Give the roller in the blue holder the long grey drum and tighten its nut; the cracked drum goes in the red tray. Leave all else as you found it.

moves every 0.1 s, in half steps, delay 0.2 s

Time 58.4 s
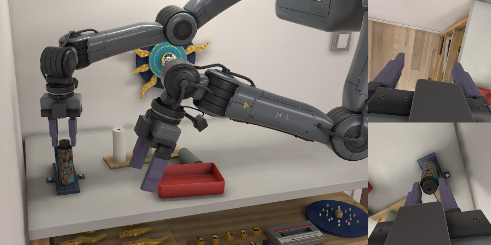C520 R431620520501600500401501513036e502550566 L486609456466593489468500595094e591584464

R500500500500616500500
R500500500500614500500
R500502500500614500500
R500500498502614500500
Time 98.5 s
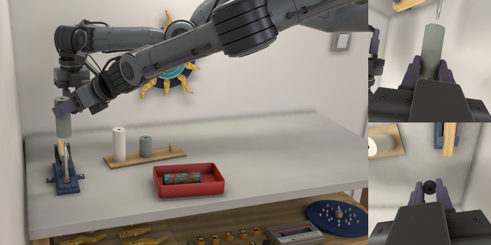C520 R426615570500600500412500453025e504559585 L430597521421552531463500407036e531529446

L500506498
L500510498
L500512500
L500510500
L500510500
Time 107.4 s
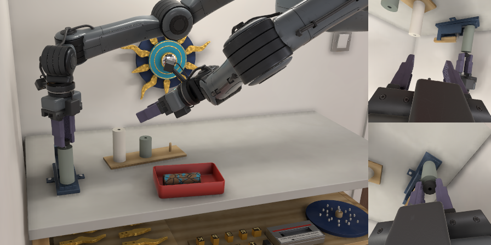C520 R431619520500600500450500413025e497544566 L481605542421553531463499407058e537540444

R502500502500606500500
R500500502500612500500e534544496
R500500500500616500500
R500500500500616500500
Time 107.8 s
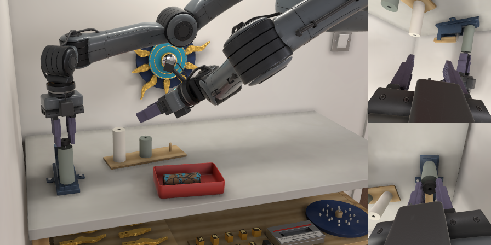C520 R431619521500600500405500470025e503552566 L481605542421553531463499407058e537540444

R500500500500614500500
R500500500500614500500
R500500500500616500500
R500500500500616500500
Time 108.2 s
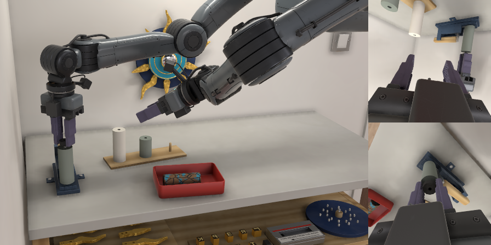C520 R431620521500600500416500554025e509557564 L481605542421553531463499407058e537540444

R500500500500614500500
R500500500500614500500
R500500500500616500500
R500500500500616500500
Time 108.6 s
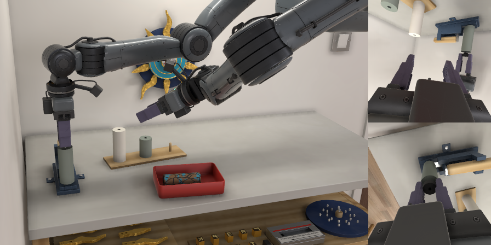C520 R431620521500600500488500599025e511559562 L481605542421553531463499407058e537540444

R500500500500614500500
R500500500500614500500
R500500500500616500500
R500500500500614500500
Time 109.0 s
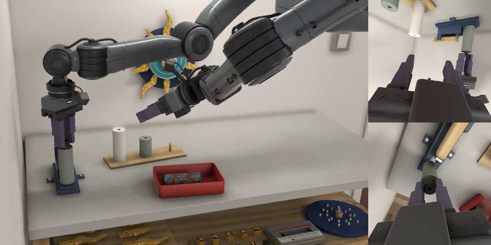C520 R431620521500600500569500572025e511556558 L481605542421553531463499407058e537540444

R500500500500608500500
R500500500500596500510
R500500500500560500500
hold
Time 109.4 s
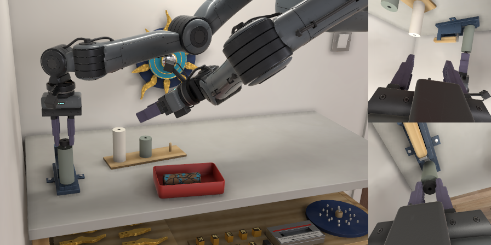C520 R431620521500600500600500508025e510552553 L481605542421553531463499407058e537540444

hold
R500498500500492500500
R500500500500456500500
R500500500500418500500
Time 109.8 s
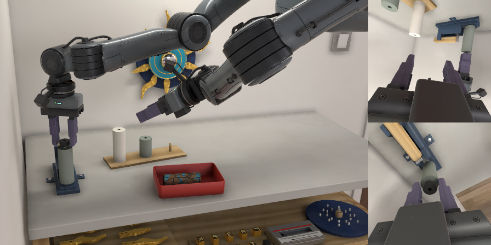C520 R431620521500600500600500491035e509549551 L481605542421553531463499407058e537540444

R500500502500396500500
R500500500500386500500
R500500500500384500500
R500500500500386500500
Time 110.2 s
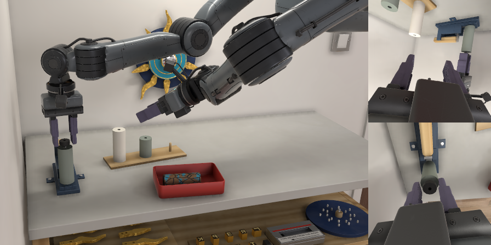C520 R431619521500600500579500561035e511555556 L481605542421553531463499407058e537540444

R500500500498386500500
R500502500498386500500
R500500500500386500500
R500500500500384500500
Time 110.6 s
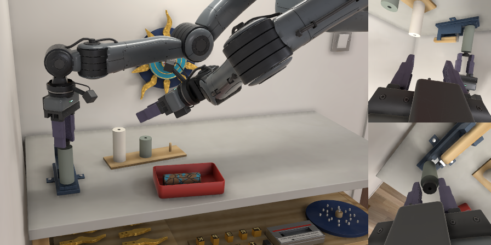C520 R431620521500600500504500600035e512559561 L481605542421553531463499407058e537540444

R500500500500384498500
R500500500500386498500
R498500500500386500500
R498500500500386500500
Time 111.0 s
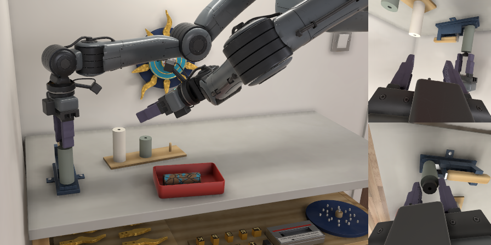C520 R431620521500600500433500574035e510559563 L481605542421553531463499407058e537540444

R500500500500384500500
R500498500498384498500e469470510
R500500500500386498500
R500498500500386500500
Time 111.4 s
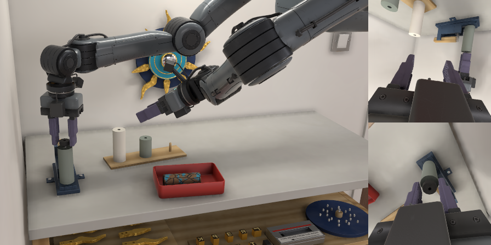C520 R431620521500600500401500485035e504553565 L481605542421553531463499407058e537540444

R502500500500390500500
R500500502500404500475
R500500500500442498500
hold
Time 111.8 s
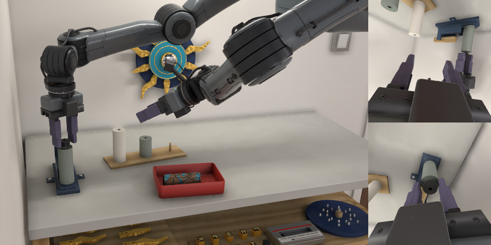C520 R431620521500600501437500423035e499547566 L481605542421553531463499407058e537540444

hold
R500500500
hold
R500500500500508500500
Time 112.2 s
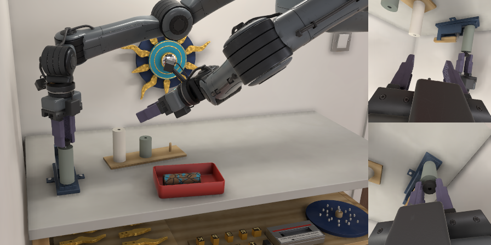C520 R431620521500600500450501413025e497544566 L481605542421553531463499407058e537540444

R500500500500542500500
R500500500500582502500
R500500500500604502500
R500500500500612500500
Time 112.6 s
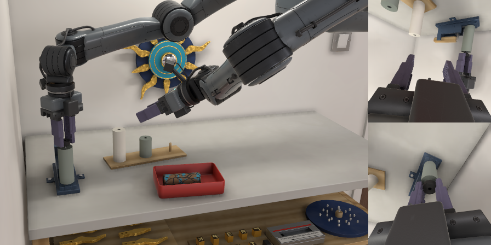C520 R431620521500600500426500433025e499547566 L481605542421553531463499407058e537540444

R500500500500616500500
R500500500500616500500
R500500500500614500500
R500500500500614500500
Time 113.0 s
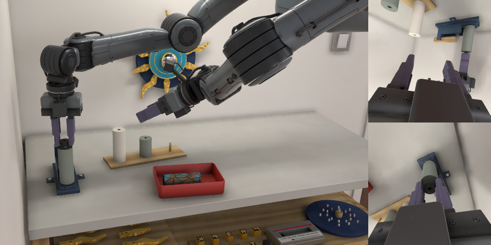C520 R431620521500600500400500503024e504553566 L481605542421553531463499407058e537540444

R500500500500616500500
R500500500500616500500
R500500500500614500500
R498500500500616500500
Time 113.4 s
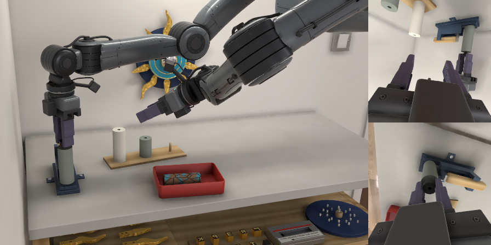C520 R431620521500600500447500585024e510559563 L481605542421553531463499407058e537540444

R498500500500616500500
R500500500500614500500
R500500502500614500500
R498500502500616500500
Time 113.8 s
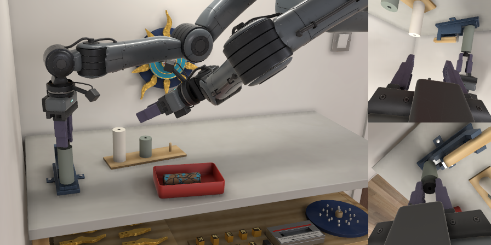C520 R431620520500600500521500598024e511559561 L481605542421553531463499407058e537540444

R498500502500616500500
R498500502500614500500
R500500502500610500500
R500500502500596500500
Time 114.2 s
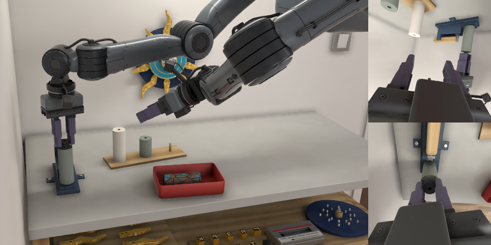C520 R431620520500600500589500546024e511556557 L481605542421553531463499407058e537540444

R500500502500558500500
hold
hold
R498500502500500500511
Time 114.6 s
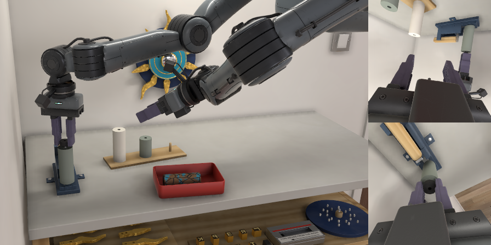C520 R431620520499600500600500490024e509551552 L481605542421553531463499407058e537540444

hold
hold
hold
hold
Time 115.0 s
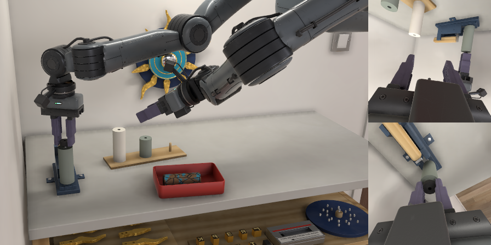C520 R431620521500600500599500489032e509551552 L481605542421553531463499407058e537540444

hold
R500500498500492500500
R500500500500456500500
R500500500500418500500
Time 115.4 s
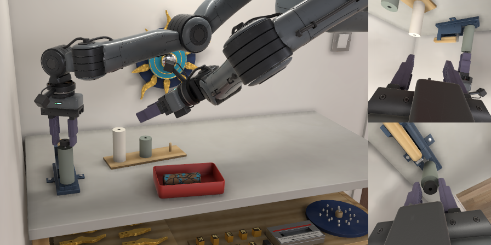C520 R431620521500600500600500492035e509551552 L481605542421553531463499407058e537540444

R500500500500396500500
R500500500500386500500
R500500500500384500500
R502500500500386500500
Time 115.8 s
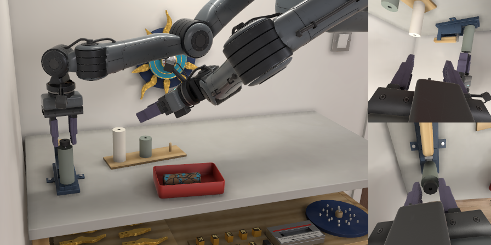C520 R431620521500600500580500561035e511556557 L481605542421553531463499407058e537540444

R500500500500386500500
R500500500500384500500
R500500500500384498500
R500500500500386498500
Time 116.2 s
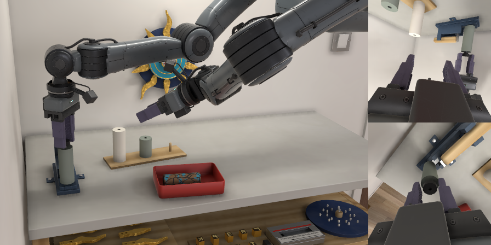C520 R431620520500600500504500600035e511559561 L481605542421553531463499407058e537540444

R500500500498386500500
R500500500498386500500
R500500500500386500500
R498500500500384500500
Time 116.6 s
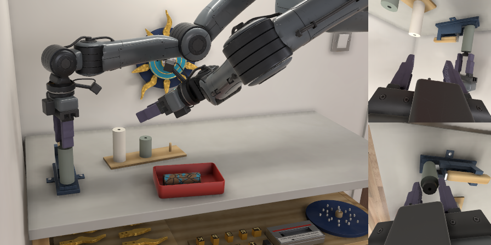C520 R431620521500600500426500567035e510558564 L481605542421553531463499407058e537540444

R500500500500384500500
R502500500500384500500
R500500500500384500500
R498498500500386498500
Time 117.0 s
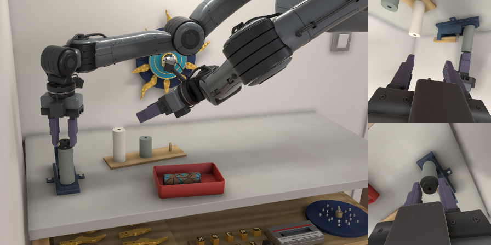C520 R431620521500600500401500485035e504554566 L481605542421553531463499407058e537540444

R500498500500392498500
R500500500500404500475
R502500500500442500500
R500500500
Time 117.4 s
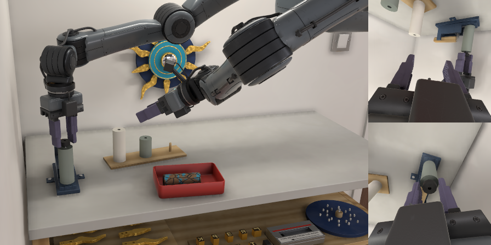C520 R431620521500600500437500423035e499547566 L480605542421553531463499407058e537540444

hold
R500500500
hold
R500500500500506500500
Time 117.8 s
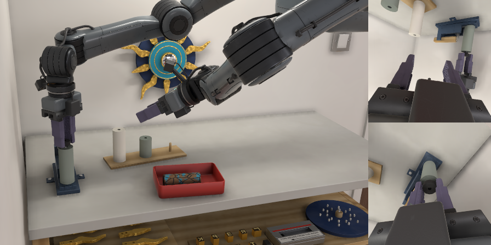C520 R431620521500600500450500413026e497544566 L481605542421553531463499407058e537540444

R500500500500542500500
R500500500500582500500
R500500500500604500500
R500500498500612500500
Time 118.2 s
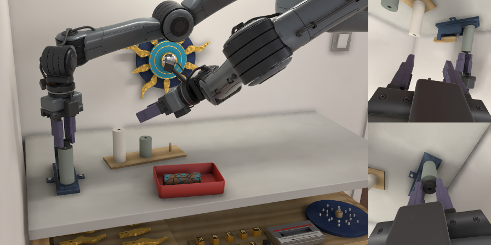C520 R431620521500600500432500426026e498545567 L481605542421553531463499407058e537540444

R500500498500616500500
R500500500500616500500
R500500500500616500500
R500500500500616500500
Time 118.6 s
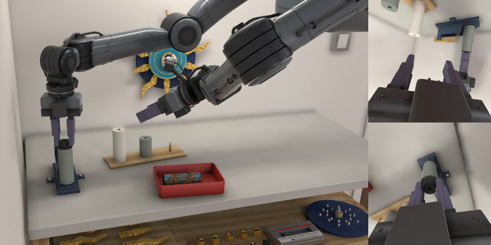C520 R431620521501600500400501503026e504553566 L481605542421553531463499407058e537540444

R500500500500614500500
R500500500502614500500
R500500500502616500500
R500500500500616500500
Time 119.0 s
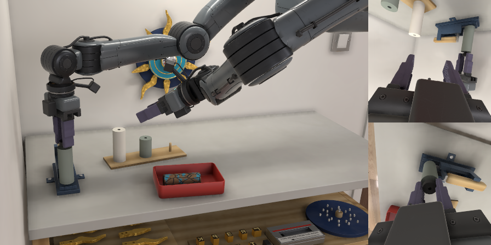C520 R431620521500600500447500585026e510558563 L481605542421553531463499407058e537540444

R500500500500614500500
R500500500500614500500
R500500502500616500500
R500500502500616500500
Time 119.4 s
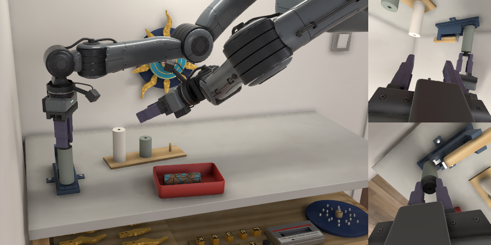C520 R431620520500600500532500595026e512559560 L481605542421553531463499407058e537540444

R498500502500616500500
R498500502500614498500
R498500502500608498500
R500500502500596500510
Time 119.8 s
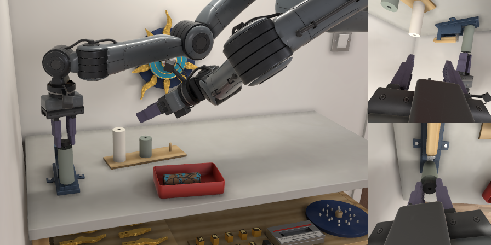C520 R431620520500600500593500536026e511555555 L481605542421553531463499407058e537540444

R500500502500558500500
R500500502500520500500
hold
hold
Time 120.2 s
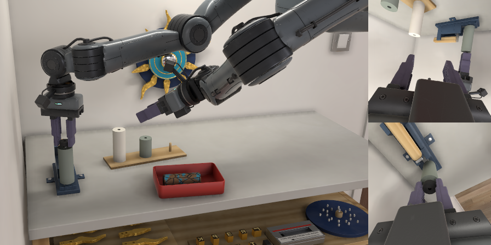C520 R431620520500600500599500490026e509551552 L481605542421553531463499407058e537540444

hold
R500500500500492500500
R500500500500456500500
R500500500500416500500
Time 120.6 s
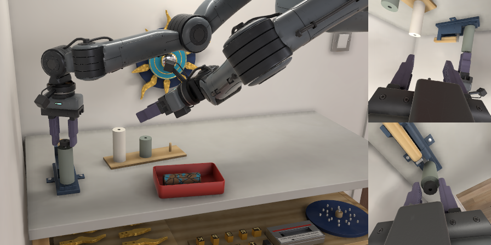C520 R431620521499600500600501492036e509551552 L481605542421553531463499407058e537540444

R500500500500396500500
R500500500500388500500
R500500500500384500500
R500500500500384500500
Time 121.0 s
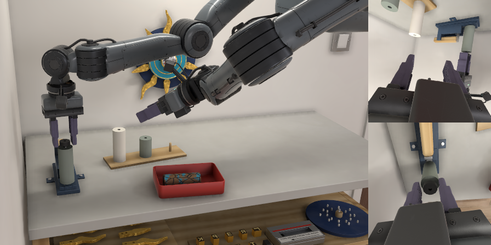C520 R431620521500600500586500551036e511555556 L481605542421553531463499407058e537540444

R500500500500386500500
R500500500500386500500
R500500500500386498500
R500500500500384498500
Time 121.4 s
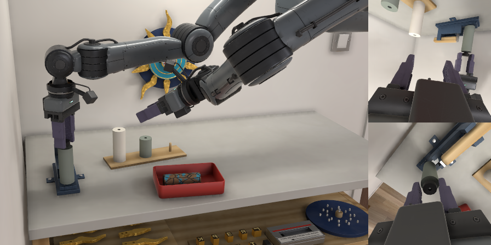C520 R431620521499600500504500600036e512559561 L481605542421553531463499407058e537540444

R500500500500384500500
R500500500500386500500
R500500500500386498500
R498498500498386498500
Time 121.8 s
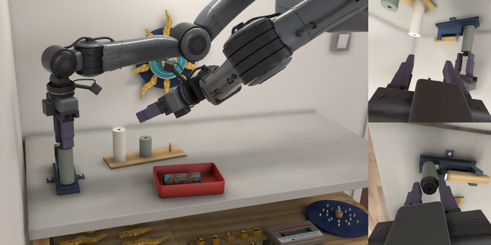C520 R431620521500600501433499574036e510559563 L481605542421553531463499407058e537540444

R500500498498384500500
R502500500500384500500
R500500500500386500500
R498498500500386500500
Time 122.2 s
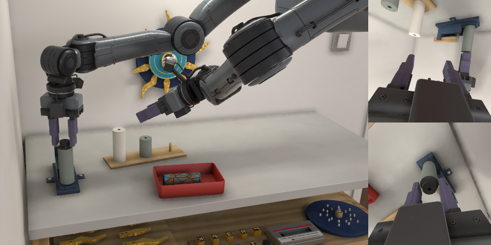C520 R431620521500600500401500485036e504553566 L481605542421553531463499407058e537540444

R500500500500392500500
R500500500500404498500
R500500500500442498500
R500498500500480500500
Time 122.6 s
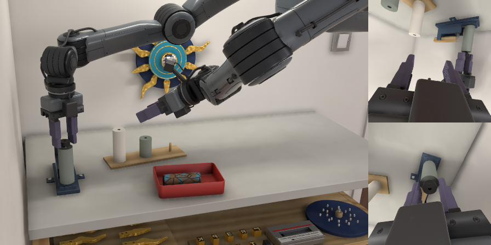C520 R431620521500600500443500418036e498545566 L481605542421553531463499407058e537540444

hold
hold
R500500500500502500474
hold
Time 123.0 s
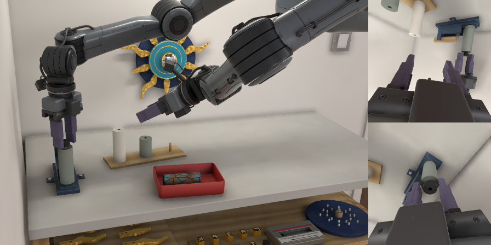C520 R431620521500600500451500413036e497544566 L481605542421553531463499407058e537540444

hold
hold
hold
hold
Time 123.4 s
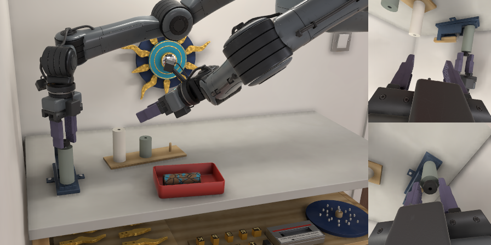C520 R431620521500600500450500413028e497544566 L481605542421553531463499407058e537540444

R500500500500506500500
R498500500500542500500
R498500500500582500500
R500500500500604500500
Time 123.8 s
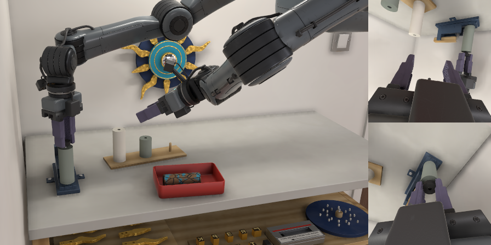C520 R431620521500600500439500421024e498545566 L481605542421553531463499407058e537540444

R500500500500612500500
R500500500500616500500
R500500500500616502500
R500500500500616502500
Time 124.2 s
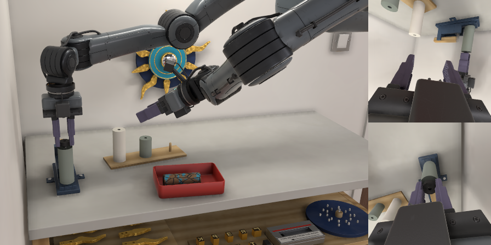C520 R431620521501600500400501492024e503552566 L481605542421553531463499407058e537540444

R500500500500616500500
R500500500500614500500
R500502500500614500500
R500500500500616500500
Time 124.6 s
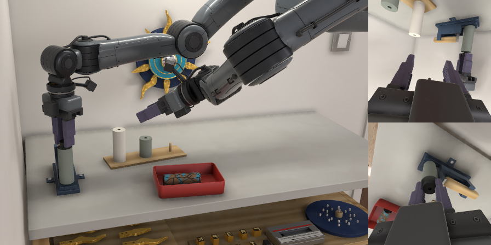C520 R431620521500600500430500571024e509558564 L481605542421553531463499407058e537540444

R500502500502616500500
R500502500500614500500
R500502502500614500500
R500502502500616500500
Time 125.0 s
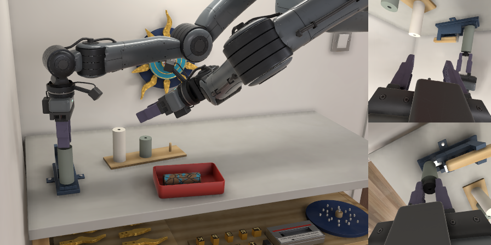C520 R431620520500600499510501599024e511559561 L480605542421553531463499407058e537540444

R500502502500616500500
R500502502500614500500
R500502502500614498500
R500502502500610498500
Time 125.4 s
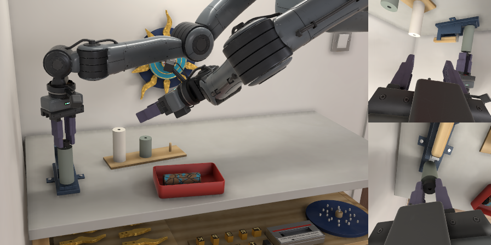C520 R431620520499600500577501564024e512557558 L480605542421553531463499407058e537540444

R500502502500596500511
R500502502500558500500
R500502502500520498500
hold
